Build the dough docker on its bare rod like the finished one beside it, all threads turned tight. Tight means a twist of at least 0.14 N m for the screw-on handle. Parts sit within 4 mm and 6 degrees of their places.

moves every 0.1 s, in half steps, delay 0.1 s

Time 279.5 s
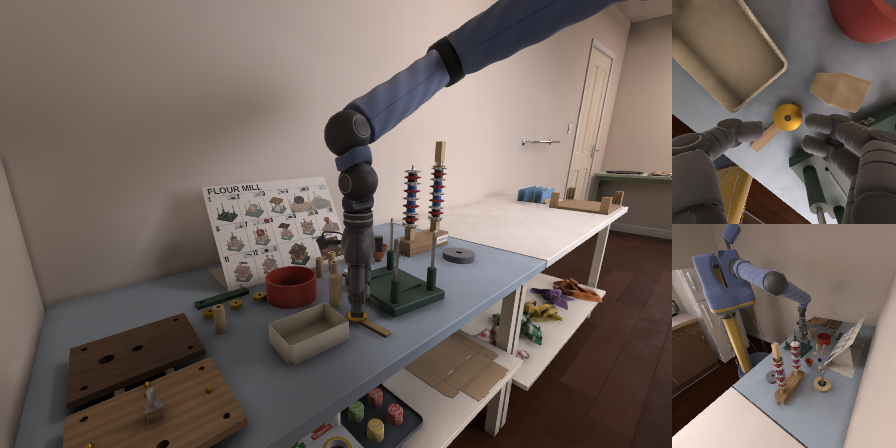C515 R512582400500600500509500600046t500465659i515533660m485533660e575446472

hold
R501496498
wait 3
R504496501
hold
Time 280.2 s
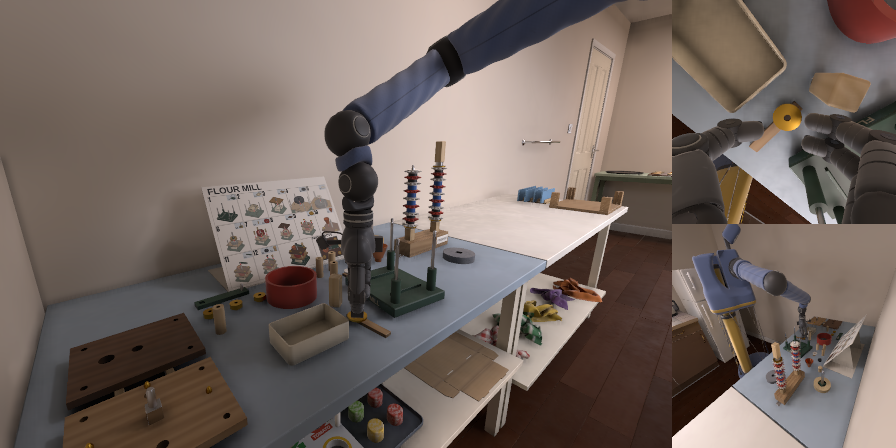C515 R512582400500600500509500600046t500465659i515533660m485533660e575446472

hold
R502498497
hold
R501504498i500499500m500499500
R500512500t500502500i500498500m500498500
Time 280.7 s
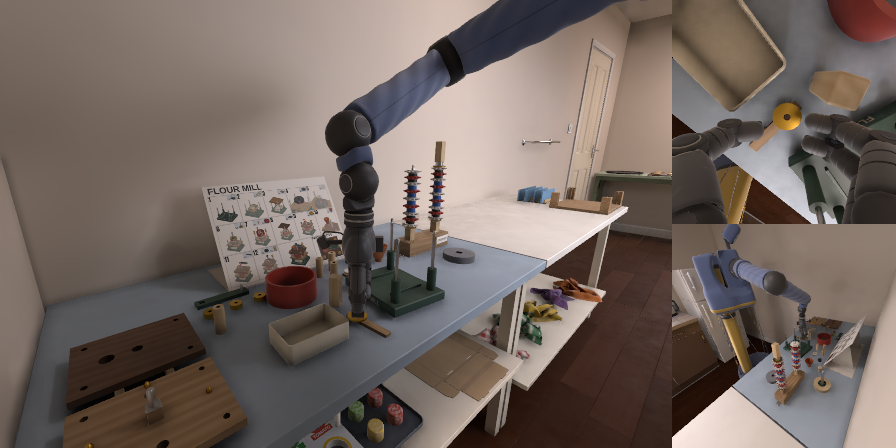C515 R512582400500600500509500600046t500465659i515533660m485533660e575446472

R500522500t500500501i500499500m500499500
R499526502t500502499i500498499m500498499e492506497
R500522500t500501500i500500501m500500501
R500516500i500500501m500500501
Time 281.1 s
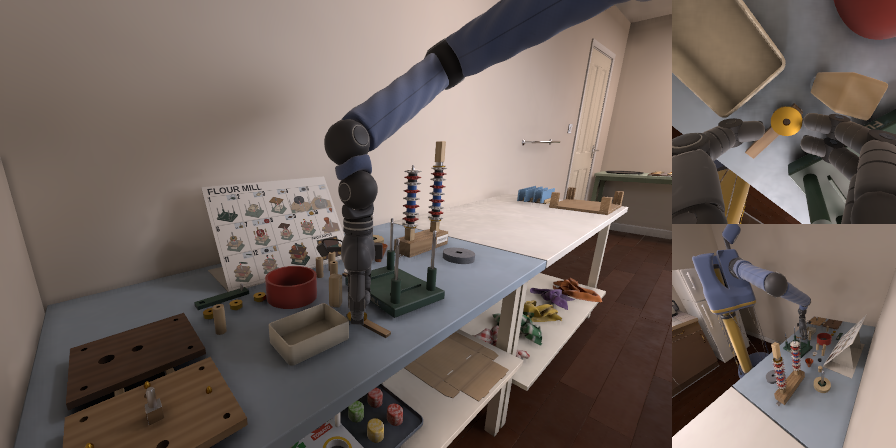C515 R512587401501600500509500600044t500466659i515532660m485532660e574448471

R503512499i500501500m500501500
R501506498
R502502497
hold
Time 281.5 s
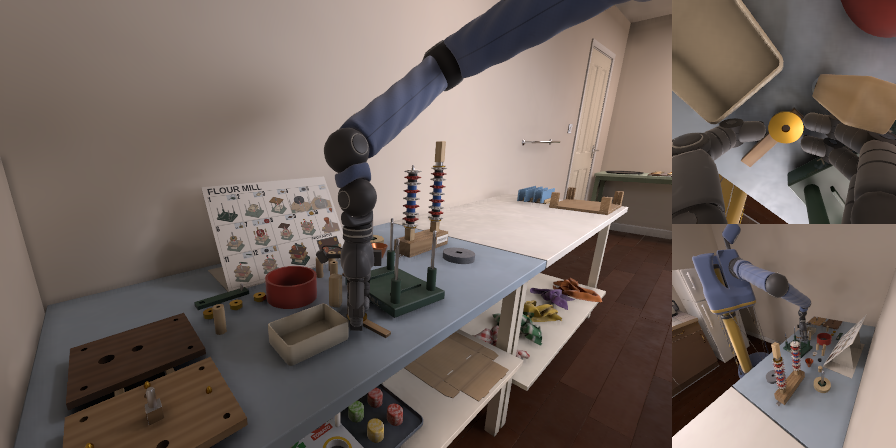C515 R511590401500600500509500600043t500467659i515532660m485532660e573449471

hold
Rt500505500i500496500m500496500
Rt500506500i500489500m500489500
hold
